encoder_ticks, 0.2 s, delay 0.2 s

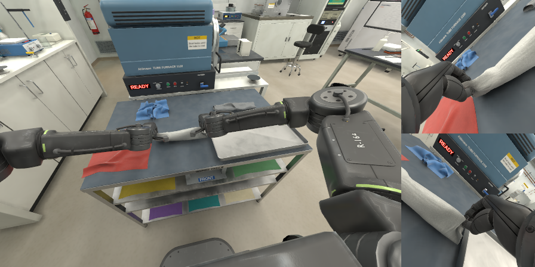R joints 96 38 -113 111 29 -62 95, 583 -111 62, 28 1 -96, 96 3 28, 0, tips 13 37 102, 17 49 105, 3 47 105, -10 44 102, -24 46 92. L joints 95 36 -114 110 28 -64 98, 584 109 51, 27 0 -96, -96 0 -27, 1, tips 14 -35 102, 18 -49 105, 3 -49 105, -10 -45 102, -23 -47 92. Torso joints 613. Base. Camera 133 -15 504, 68 -13 -72, -19 -98 0
3140,2483,757,3309,2380,1337,3134,0,13,37,102,17,49,105,3,47,105,-10,44,102,-24,46,92,3128,2463,748,3296,2369,1317,3167,1,14,-35,102,18,-49,105,3,-49,105,-10,-45,102,-23,-47,92,613,0,0,2048

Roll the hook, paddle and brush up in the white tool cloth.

3142,2478,748,3308,2425,1342,3120,0,13,42,100,17,43,103,3,46,104,-10,44,102,-23,46,92,3127,2464,748,3298,2414,1321,3148,0,14,-41,100,17,-44,103,3,-48,104,-10,-45,102,-23,-47,92,614,0,0,2048
